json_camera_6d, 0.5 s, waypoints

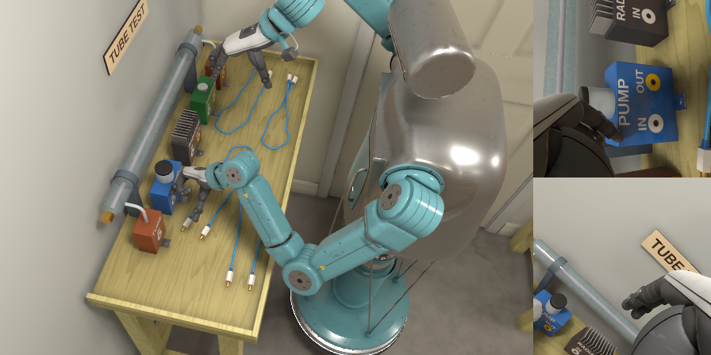R -55 -212 996, -5 58 81, -98 -20 8, 96, tips 15 -12 123, 21 106 124, 4 106 125. L -209 62 1170, -49 77 42, 64 64 -43, 62, tips 15 8 124, 16 -94 126, 6 -43 74. Base. Camera 1108, 5 -58 -81
{"right": {"position": [-0.055, -0.212, 0.996], "rotation": [-0.209, 0.791, -0.575, -0.977, -0.200, 0.080], "gripper": 0.096, "thumb": [0.015, -0.012, 0.123], "index": [0.021, 0.106, 0.124], "middle": [0.004, 0.106, 0.125]}, "left": {"position": [-0.209, 0.062, 1.170], "rotation": [0.595, -0.063, 0.802, 0.641, 0.639, -0.425], "gripper": 0.062, "thumb": [0.015, 0.008, 0.124], "index": [0.016, -0.094, 0.126], "middle": [0.006, -0.043, 0.074]}, "base": [0.000, 0.000, 0.000]}

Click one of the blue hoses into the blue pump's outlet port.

{"right": {"position": [-0.055, -0.212, 0.997], "rotation": [-0.209, 0.791, -0.575, -0.977, -0.200, 0.080], "gripper": 0.096, "thumb": [0.015, -0.012, 0.123], "index": [0.021, 0.106, 0.124], "middle": [0.004, 0.106, 0.125]}, "left": {"position": [-0.212, 0.070, 1.177], "rotation": [0.587, -0.075, 0.806, 0.651, 0.636, -0.414], "gripper": 0.033, "thumb": [0.016, -0.013, 0.110], "index": [0.017, -0.074, 0.107], "middle": [0.006, -0.044, 0.075]}, "base": [0.000, 0.000, 0.000]}
